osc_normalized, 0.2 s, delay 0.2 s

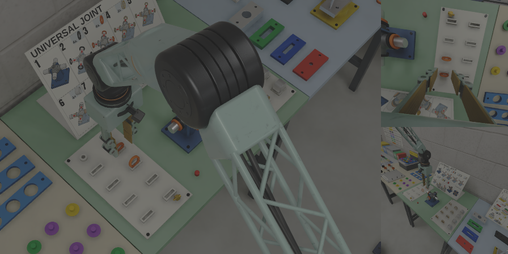R 889 -175 74, 0 0 -100, 0 100 0, 48. Base. Camera 293 255 1359, 33 -40 -86, -74 -68 3

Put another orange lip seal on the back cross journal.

[0.000, 0.000, -0.096, 0.000, 0.000, 0.000, 0.45, 0.000, 0.000, 0.000]
